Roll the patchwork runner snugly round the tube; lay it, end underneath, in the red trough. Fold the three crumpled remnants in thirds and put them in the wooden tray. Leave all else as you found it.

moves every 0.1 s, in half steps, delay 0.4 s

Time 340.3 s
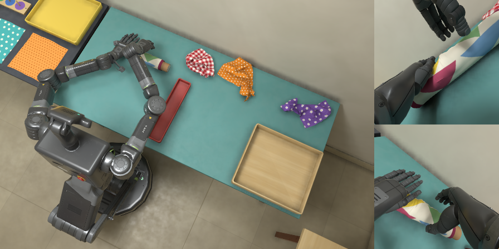C573 R438883472500600500543500590077t515501625i521593626m504593626r487594622l472595607e459848378 L415906486526590535447543427027t550395574i526358599m504347602r483355597l460377585e315874425

R501520498i500499500r500499500
R501518498
R501518498
R500520496
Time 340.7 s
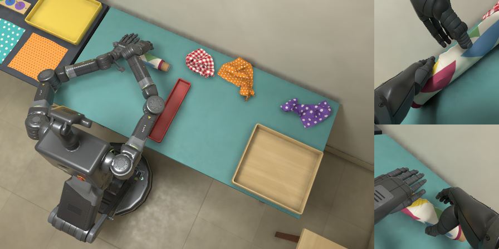C573 R436888473500600500543500590082t515498624i521595625m504595626r487596622l473596607e458850378 L415906486526590535447543427027t550395574i526358599m504347602r483355597l460377585e315874425

R502520496t500501500m500499499
R501516498
R501514498m500499500
R499510497
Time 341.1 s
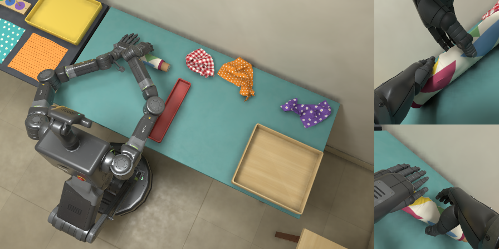C573 R436892473500600500543500590082t515498624i521594625m504595626r487595622l473596607e458852378 L415906486526590535447543427027t550395574i526358599m504347602r483355597l460377585e315874425

R502508496
hold
hold
hold
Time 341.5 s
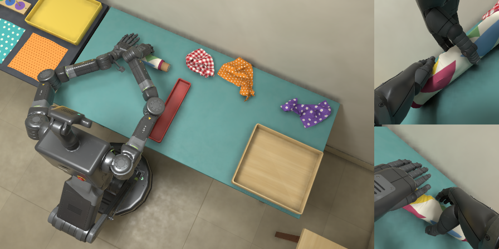C573 R436896473500600500543500590080t515499624i521594625m504594625r487595622l473596607e458854378 L415906486526590535447543427027t550395574i526358599m504347602r483355597l460377585e315874425

hold
hold
hold
R502496496
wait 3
Rt500506500i500492500m500494500r500496500l500495502
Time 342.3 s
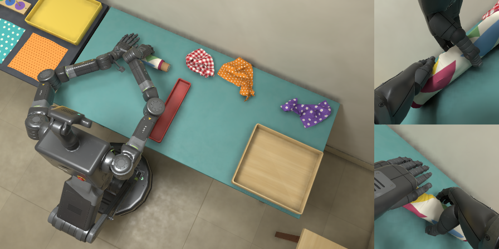C573 R436897473500600500543500590080t515499624i521594625m504594625r487595622l473596607e458855377 L415906486526590535447543427027t550395574i526358599m504347602r483355597l460377585e315874425

Rt500512500i500487500m500489500r500490500l500490502
Rt500513500i500486500m500488500r500489500l500488502
Rt500512500i500487500m500488500r500489500l500489500
Rt500511500i500488500m500488500r500488500 Li500499498
Rt500510500i500488500m500488500r500488500l499492499
Rt500502500i500499500m500499500r500493500l500495500 Li501498497
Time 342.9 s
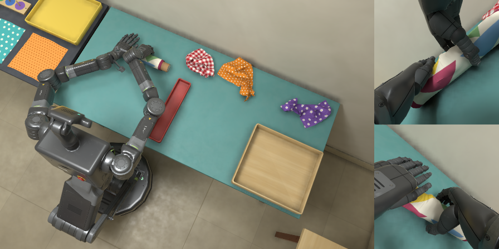C573 R437897473500600500543500590068t515505624i521587625m504588625r487590622l473590609e458855377 L415906486526590535447543427027t550395574i526358599m504347602r483355597l460377585e315874425

Rt500511499i499495499m500497499r500495499l500496500 Li501497497
Rt501519497i499492498m501496498r500495499l500498500
Rt501521497i499490498m501495498r501496499 Li500497496
hold
